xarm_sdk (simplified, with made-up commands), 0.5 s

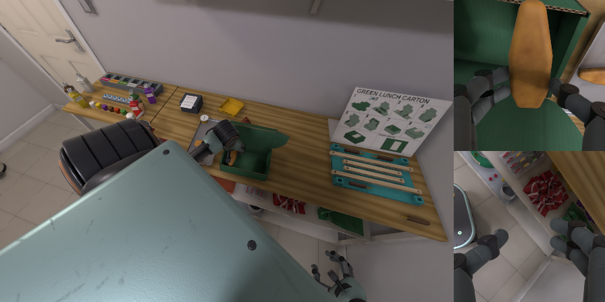R 317 -191 110, 45 40 -80, 89 -20 40, 47, tips 0 -33 145, 12 31 147, -12 32 146. L 419 335 126, 33 15 -93, -57 82 -7, 42, tips 0 30 145, 12 -29 146, -12 -30 147. Base. Head 46 57. Camera 100 51 766, 38 39 -84, 71 -70 0
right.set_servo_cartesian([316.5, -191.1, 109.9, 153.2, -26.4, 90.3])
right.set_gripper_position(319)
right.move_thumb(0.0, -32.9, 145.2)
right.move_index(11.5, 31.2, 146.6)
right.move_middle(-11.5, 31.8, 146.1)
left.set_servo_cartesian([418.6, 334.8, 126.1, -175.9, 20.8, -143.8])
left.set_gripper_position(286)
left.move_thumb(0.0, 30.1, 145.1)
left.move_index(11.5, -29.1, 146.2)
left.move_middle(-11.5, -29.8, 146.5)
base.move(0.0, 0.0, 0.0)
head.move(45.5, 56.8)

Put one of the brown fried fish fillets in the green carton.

right.set_servo_cartesian([316.8, -191.9, 109.5, 153.2, -26.5, 90.3])
right.set_gripper_position(321)
right.move_thumb(0.0, -33.2, 145.0)
right.move_index(11.5, 31.5, 146.4)
right.move_middle(-11.5, 32.1, 146.2)
left.set_servo_cartesian([460.6, 315.8, 55.2, -180.1, 18.8, -149.0])
left.set_gripper_position(185)
left.move_thumb(0.0, 23.3, 143.6)
left.move_index(11.5, -24.6, 145.4)
left.move_middle(-11.5, -25.1, 145.1)
base.move(0.1, -0.1, 0.0)
